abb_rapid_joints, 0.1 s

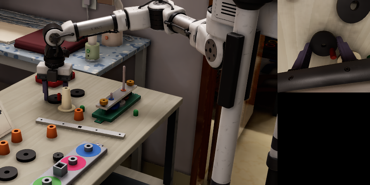R joints 24 90 -100 85 -89 80 110, 788 175 12, 0 0 -100, -76 -65 0, 55. Torso joints 623. Base. Camera -397 1015 716, 62 -66 -43, -71 -70 4
MoveAbsJ [24.4,89.9,-99.9,84.9,-89.1,79.8,109.9], vmax, fine, tool0;
g_MoveTo 54.6;
Set_torso [623.0];
Set_base [0.0,0.0,0.0];

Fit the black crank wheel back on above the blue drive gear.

MoveAbsJ [24.6,91.0,-99.1,85.4,-88.2,80.7,110.0], vmax, fine, tool0;
g_MoveTo 44.7;
